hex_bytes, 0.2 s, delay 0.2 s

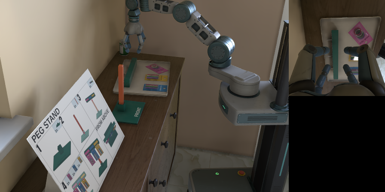R -46 782 1955, 0 100 0, 61 0 -79, 66, tips 0 -42 157, 42 0 157, 0 43 158, -43 0 157. Base. Camera 931, 1 49 87, 100 -2 0

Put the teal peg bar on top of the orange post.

75D8788E5800800800964800800800800800800800800800800800800800800800
